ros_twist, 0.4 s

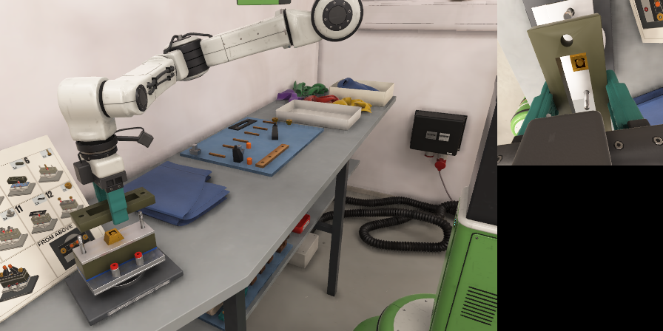R 590 508 1018, -2 0 -100, 95 -32 -2, 56. Base. Camera 36 898 1397, 47 -77 -42, -86 -51 -3

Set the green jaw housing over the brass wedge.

twist: {linear: {x: -0.003, y: -0.003, z: -0.016}, angular: {x: 0.00, y: 0.00, z: 0.00}}
gripper: {position: 0.046}
cmd_vel: {linear: {x: 0.000, y: 0.000}, angular: {z: 0.000}}
